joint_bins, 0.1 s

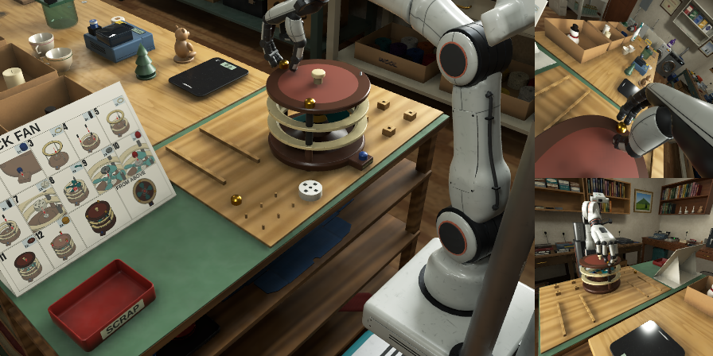R joints 15 8 81 -4 66 -42, 674 -96 216, -1 0 -100, 100 8 -1, 33, tips 21 39 177, 34 94 178, 9 94 178, -14 57 91, -31 56 82. Torso joints 305. Base. Camera -240 860 883, 56 -54 -62, -71 -70 -3

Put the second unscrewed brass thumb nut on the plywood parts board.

121 125 131 106 125 166 62 128 128 128 128 128 128 128 128 128 128 128 128 128 128 129 128 128 128 128
